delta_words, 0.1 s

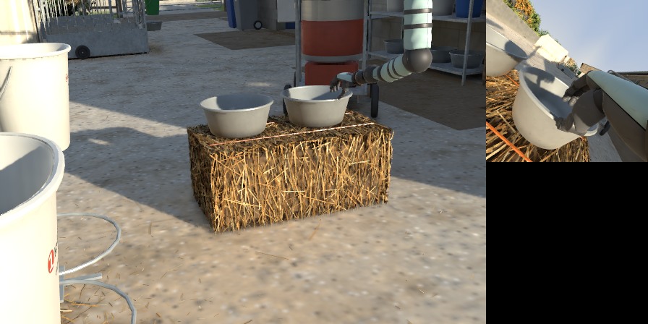R 400 502 2271, -28 84 47, -43 -54 72, 34, tips 15 22 124, 23 71 126, 5 71 125, -13 72 122, -33 73 109. Base. Camera 1037, -1 34 94, 100 4 0

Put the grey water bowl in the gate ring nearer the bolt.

R left 3 down 28 away 6 close 1t500500500i500500500m500500500r500500500l500500500 B500500500
